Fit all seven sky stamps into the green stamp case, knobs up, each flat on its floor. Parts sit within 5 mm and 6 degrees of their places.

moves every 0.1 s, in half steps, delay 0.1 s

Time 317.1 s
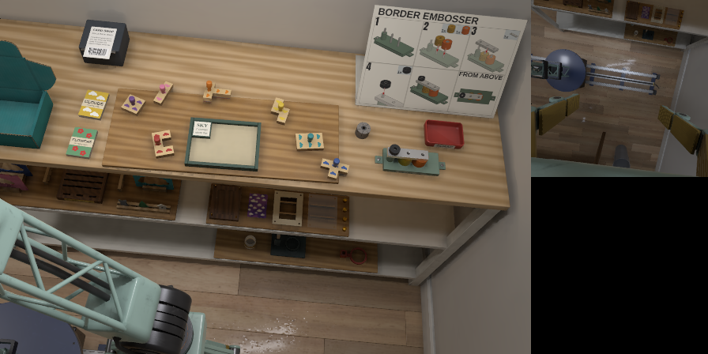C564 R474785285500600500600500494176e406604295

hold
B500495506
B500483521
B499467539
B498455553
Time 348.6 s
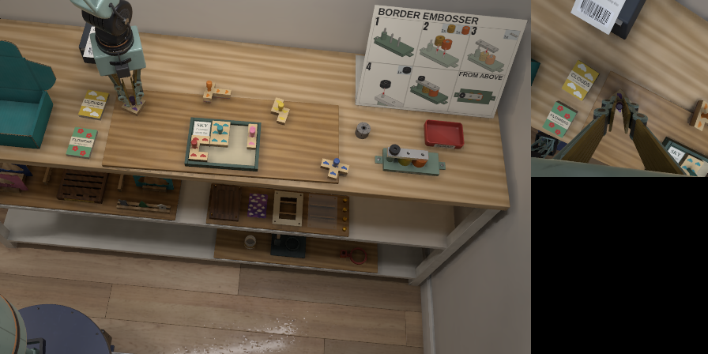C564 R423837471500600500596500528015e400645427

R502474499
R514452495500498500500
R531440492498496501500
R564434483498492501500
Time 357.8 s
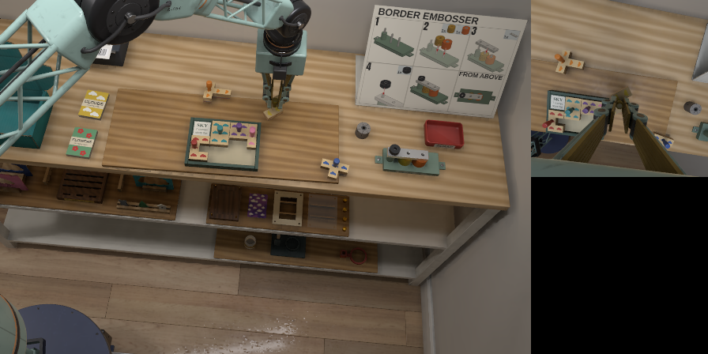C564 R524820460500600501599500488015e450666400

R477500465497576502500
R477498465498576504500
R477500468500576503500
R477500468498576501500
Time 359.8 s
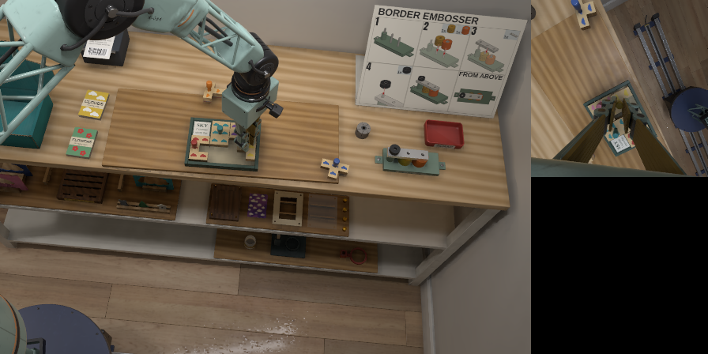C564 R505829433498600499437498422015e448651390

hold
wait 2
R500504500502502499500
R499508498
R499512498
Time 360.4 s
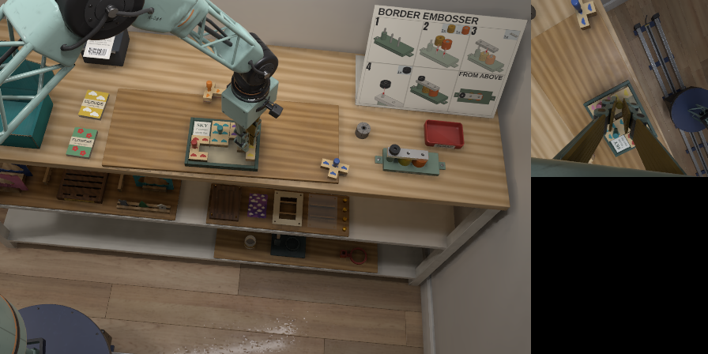C564 R505829433499600499437499423015e448651390

R500510500
R501510502
R500510500
R500512500
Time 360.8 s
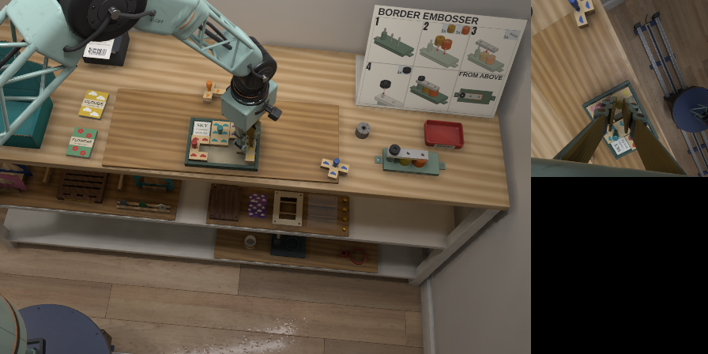C564 R505831433499600500436499423015e448653391

R500512500
R501510502
R501510502
R500508500
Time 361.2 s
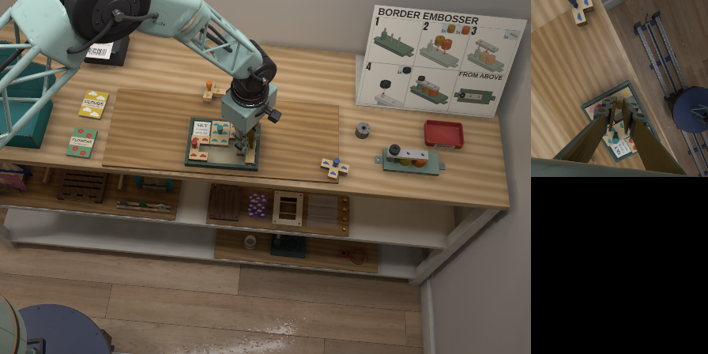C564 R505834433499600500436499423015e449654391

hold
R500502500
hold
hold
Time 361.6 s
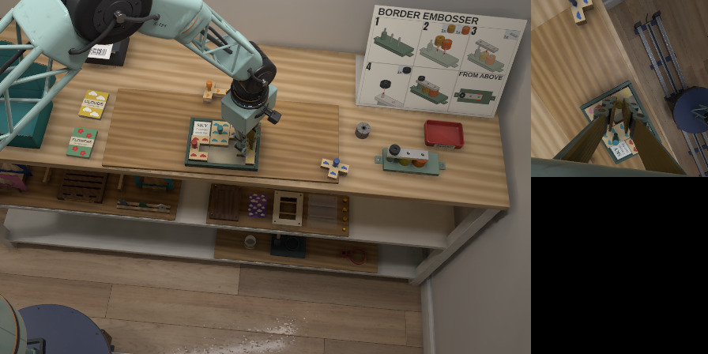C564 R505835433499600500436499423015e449655392

R500500500500500500512
hold
hold
hold
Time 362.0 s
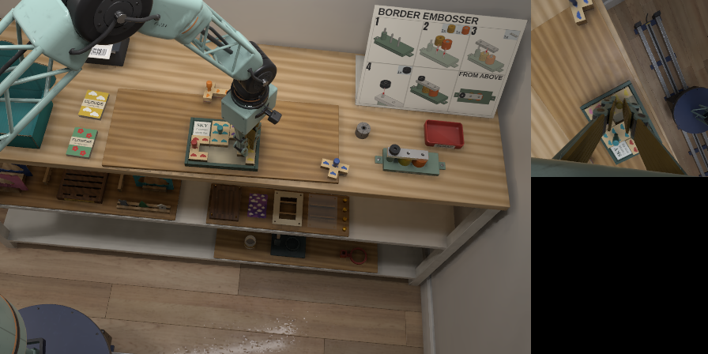C564 R505835433499600500436499423024e450655392

hold
hold
R500490500
R502478499
R512460496500498500500
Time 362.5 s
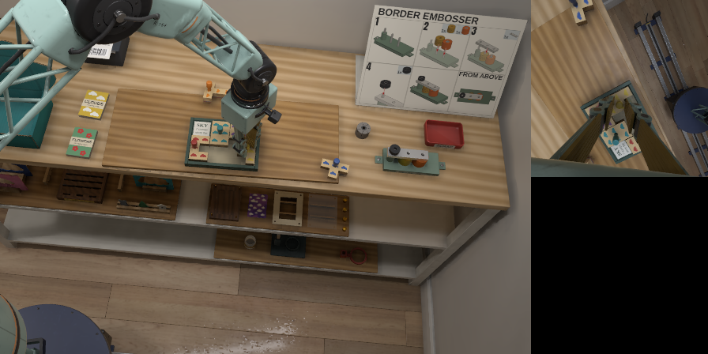C564 R505834433499600500436499423027e449655391

R526450496500494500500
R557456493500488500500
R583472489500482500513
R604490486501478502500
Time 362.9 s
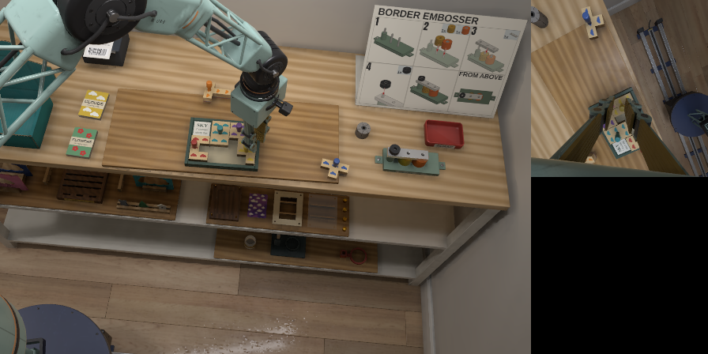C564 R511825432500600500440500420027e449651388

R613498485500478500500
R615502485500478497500
R615504485500476497500
R615504485502476496500
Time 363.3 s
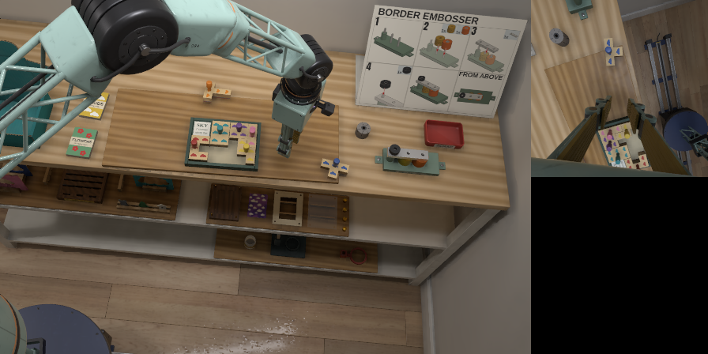C564 R537824429498600500455499411040e459661383

R615506485502478496500
R608510486501478494500
R598516486501480494500
R572518490501486494500
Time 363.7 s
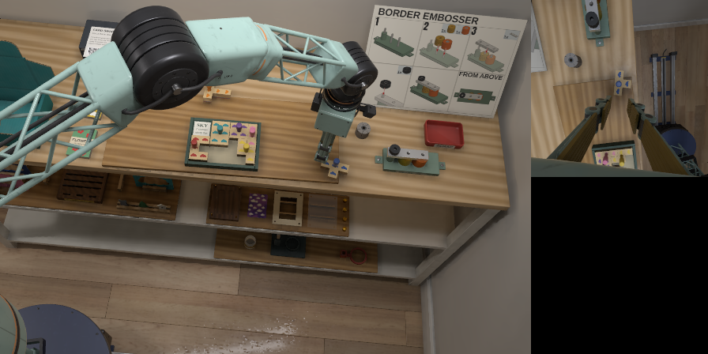C564 R559824425498600499471499404040e470678379

R545516494501492494500
R519508499501496494500
R508504501
hold
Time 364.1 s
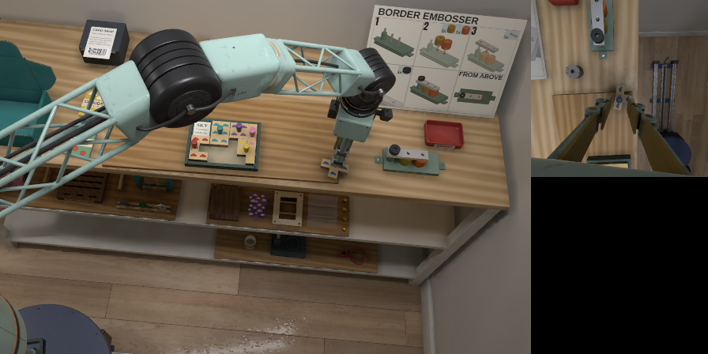C564 R568827424499600500476499403040e475688377

hold
R500504500
R500510500
R500522500
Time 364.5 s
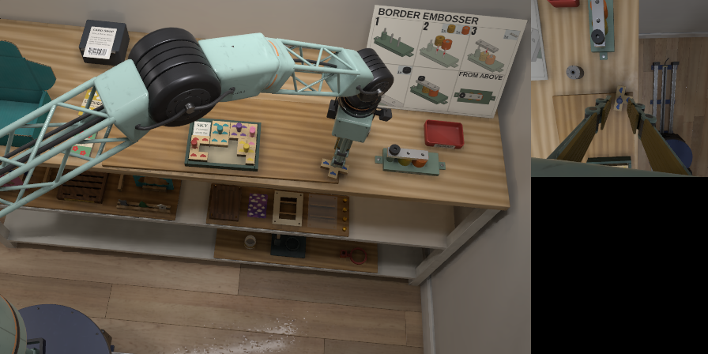C564 R568827424500600500476500403040e474687378

R500534500
R500538500
R500538500500500500488
R500526500
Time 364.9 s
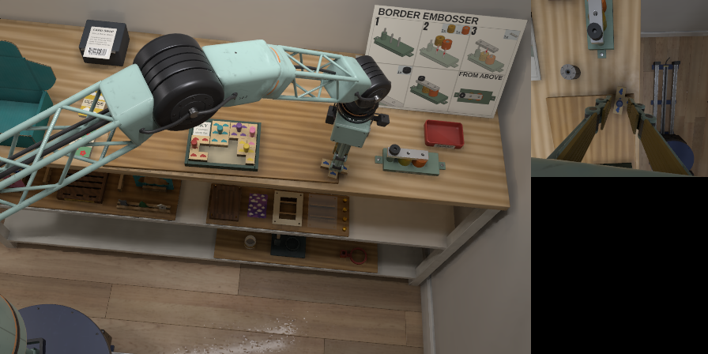C564 R568834424500600500476500403040e476691378

R500516500
hold
hold
R500500500
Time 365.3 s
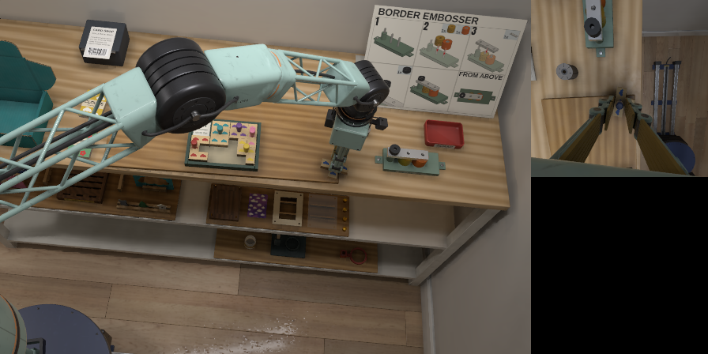C564 R568837424500600500476500403028e476694378

R500500500500500500480
hold
hold
hold
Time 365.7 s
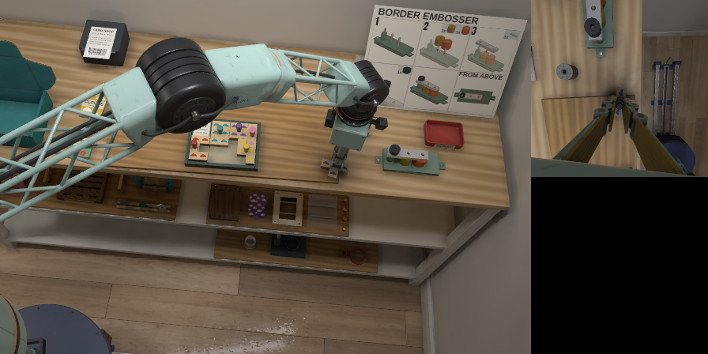C564 R568837424500600500476500403015e476694378

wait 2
R500490500
R497476500
R486452501
R468436503500498500500
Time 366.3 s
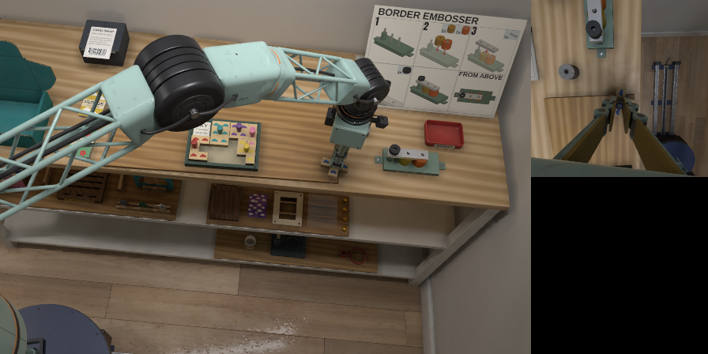C564 R567834424500600500476500403015e476692378

R437430509500494500500
R404438510500492503500
R382460514500492503500
R373478516498492504500
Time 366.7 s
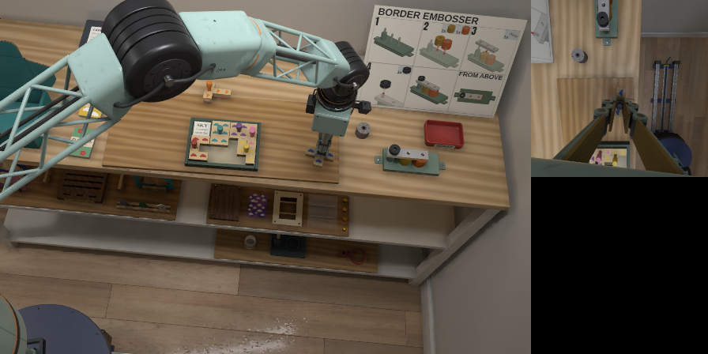C564 R552821426502600501480502402015e467672378

R370496515496490505500
R369498516497490507500
R370498515499490506500
R369500516499490506500
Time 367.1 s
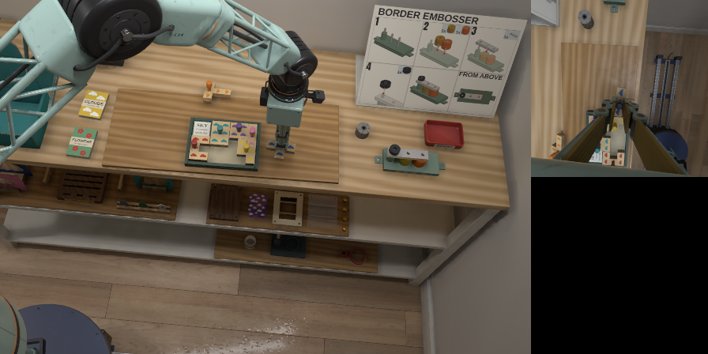C564 R525820429502600501487502401015e454653382

R367502515499490506500
R370502515497492507500
R377508515499492506500
R391520513499492506500
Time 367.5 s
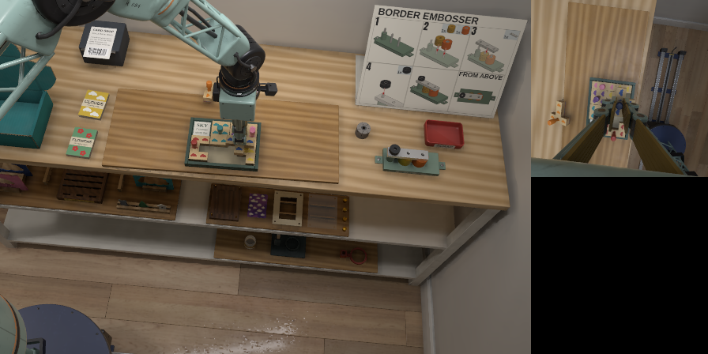C564 R498820432502600502493502400015e441641387

R420534509499494506500
R453542507499496506500
R481536504
R494526502
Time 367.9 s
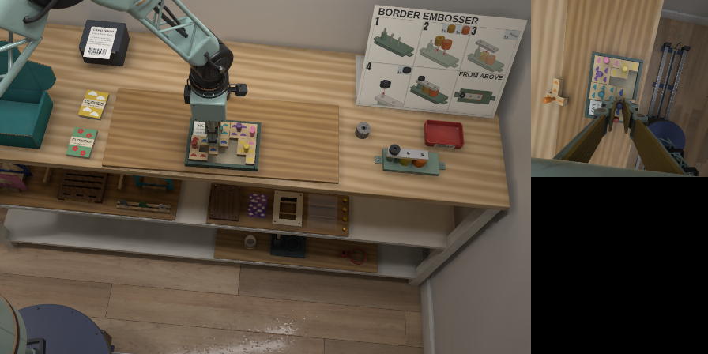C564 R483826434501600501497501400015e436640393

hold
hold
hold
R500502500
R500506500
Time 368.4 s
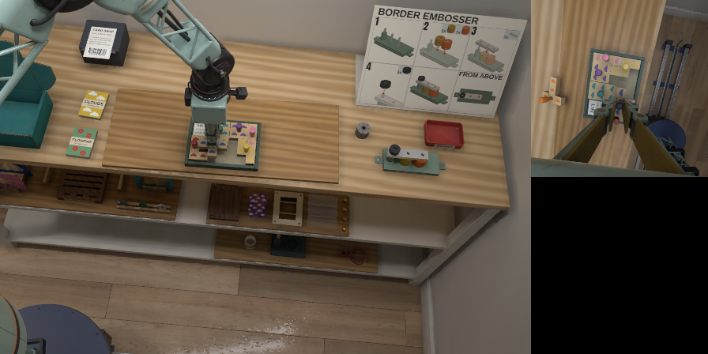C564 R483828434500600501497501400015e437642394

R503510500
R503510500
R500512500
R500512500
